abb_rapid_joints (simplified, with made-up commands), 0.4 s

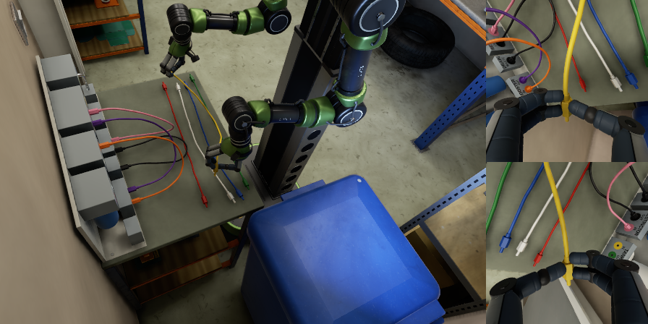R joints 5 -22 123 -14 -108 -40, 356 -247 141, 42 14 -90, 74 52 43, 4, tips 0 -9 126, 12 11 131, -12 13 131. L joints -9 -23 125 -14 -110 -26, 362 195 156, 47 -12 -88, -71 54 -45, 5, tips 0 10 126, 12 -12 131, -12 -12 131. Torso joints 767. Base. Camera 640 678 1084, -33 -42 -84, -89 43 14
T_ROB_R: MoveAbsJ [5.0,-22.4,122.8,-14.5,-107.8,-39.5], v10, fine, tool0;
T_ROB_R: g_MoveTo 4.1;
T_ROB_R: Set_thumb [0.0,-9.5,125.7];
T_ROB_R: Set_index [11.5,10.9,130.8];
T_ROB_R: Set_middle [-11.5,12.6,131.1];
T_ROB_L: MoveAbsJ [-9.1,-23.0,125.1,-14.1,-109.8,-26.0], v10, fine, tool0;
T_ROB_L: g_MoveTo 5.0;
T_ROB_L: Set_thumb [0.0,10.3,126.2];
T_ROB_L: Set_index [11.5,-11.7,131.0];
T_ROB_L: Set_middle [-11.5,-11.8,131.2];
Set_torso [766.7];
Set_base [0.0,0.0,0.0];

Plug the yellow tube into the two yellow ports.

T_ROB_R: MoveAbsJ [10.7,-21.8,123.3,-13.1,-101.7,-65.3], v60, fine, tool0;
T_ROB_R: g_MoveTo 0.0;
T_ROB_R: Set_thumb [0.0,4.5,116.6];
T_ROB_R: Set_index [11.5,-3.1,121.8];
T_ROB_R: Set_middle [-11.5,-3.4,122.1];
T_ROB_L: MoveAbsJ [-27.5,-23.3,132.1,-16.4,-108.0,-27.1], v300, fine, tool0;
T_ROB_L: g_MoveTo 0.0;
T_ROB_L: Set_thumb [0.0,-5.2,115.7];
T_ROB_L: Set_index [11.5,3.8,121.0];
T_ROB_L: Set_middle [-11.5,3.7,121.7];
Set_base [-0.1,-0.1,0.0];
